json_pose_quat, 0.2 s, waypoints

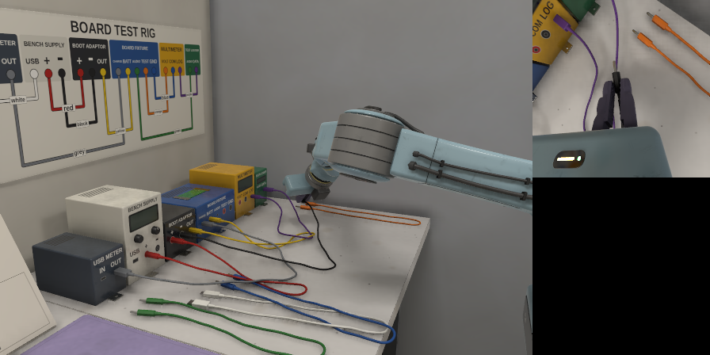R 675 -256 64, 54 -46 -71, -65 -76 0, 9. Base. Camera 279 797 393, 42 -88 -24, -90 -43 0
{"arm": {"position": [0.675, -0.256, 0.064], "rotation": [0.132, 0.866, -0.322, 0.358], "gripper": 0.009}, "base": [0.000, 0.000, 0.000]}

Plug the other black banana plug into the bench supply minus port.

{"arm": {"position": [0.686, -0.208, 0.076], "rotation": [0.127, 0.871, -0.308, 0.362], "gripper": 0.000}}
